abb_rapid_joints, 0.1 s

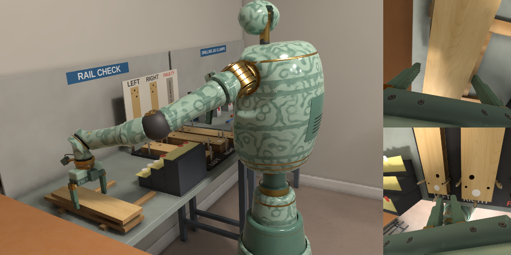R joints 56 40 -59 120 111 -105 95, 368 -95 171, -6 37 -93, 14 -92 -38, 17. L joints 54 62 -57 56 104 -92 17, 458 578 65, 0 0 -100, -2 -100 0, 110. Torso joints 409. Base. Camera -453 1245 623, 54 -79 -29, -83 -55 -6
T_ROB_R: MoveAbsJ [55.6,40.2,-59.5,120.4,110.5,-105.4,95.0], vmax, fine, tool0;
T_ROB_R: g_MoveTo 16.5;
T_ROB_L: MoveAbsJ [54.1,61.7,-57.0,56.2,104.5,-92.4,17.0], vmax, fine, tool0;
T_ROB_L: g_MoveTo 109.7;
Set_torso [409.0];
Set_base [0.0,0.0,0.0];

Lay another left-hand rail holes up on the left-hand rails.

T_ROB_L: MoveAbsJ [53.6,60.9,-57.0,55.1,103.7,-91.2,16.0], vmax, fine, tool0;
T_ROB_L: g_MoveTo 110.0;
Set_base [0.0,0.1,0.0];
